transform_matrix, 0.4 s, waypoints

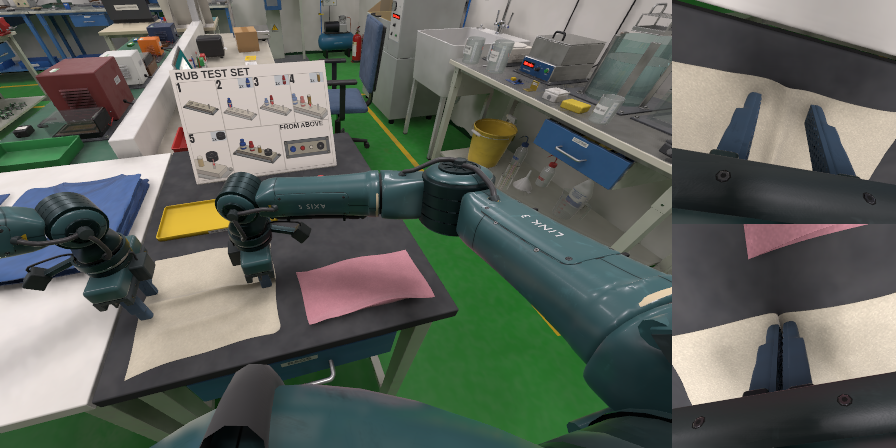R 460 34 813, 0 0 -100, -100 -2 0, 2. L 459 248 822, 1 0 -100, 100 2 1, 40. Base. Camera 108 -21 1281, 70 -18 -69, -25 -97 0
right matrix: 0.023 -1.000 0.001 0.460 -1.000 -0.023 0.005 0.034 -0.005 -0.001 -1.000 0.813; gripper: 0.002
left matrix: -0.016 1.000 0.015 0.459 1.000 0.016 0.001 0.248 0.001 0.015 -1.000 0.822; gripper: 0.040
base: 0.000 0.000 0.000

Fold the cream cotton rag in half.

right matrix: 0.017 -1.000 0.000 0.461 -1.000 -0.017 0.009 0.034 -0.009 0.000 -1.000 0.809; gripper: 0.000
left matrix: -0.015 1.000 0.011 0.460 1.000 0.015 0.000 0.248 0.000 0.011 -1.000 0.811
